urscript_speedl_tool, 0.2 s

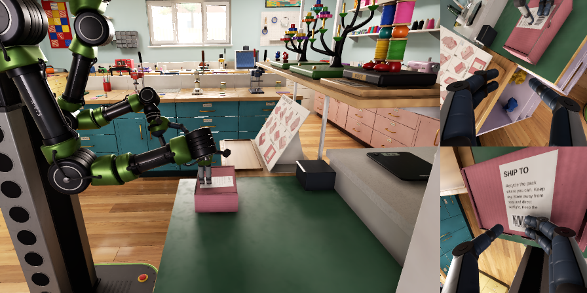R -55 422 849, 0 90 43, 1 43 -90, 35, tips 0 -26 145, 12 26 147, -12 26 148. L -161 370 1029, 79 56 -24, -60 66 -46, 50, tips 0 34 146, 12 -33 147, -12 -33 146. Base. Camera 514, -1 35 94, 100 1 0

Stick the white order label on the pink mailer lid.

speedl(in_tool([-0.016, 0.067, -0.136, -0.07, 0.33, -0.11]), a=5) # right
rq_move(104) # right
set_thumb([0.000, -0.017, 0.000]) # right
set_index([0.000, 0.046, -0.011]) # right
set_middle([0.000, 0.038, -0.010]) # right
speedl(in_tool([-0.002, -0.001, 0.002, 0.00, 0.00, 0.00]), a=5) # left
rq_move(152) # left
set_thumb([0.000, 0.000, 0.000]) # left
set_index([0.000, 0.000, 0.000]) # left
set_middle([0.000, 0.000, 0.000]) # left
set_base([0.000, 0.000, 0.00])
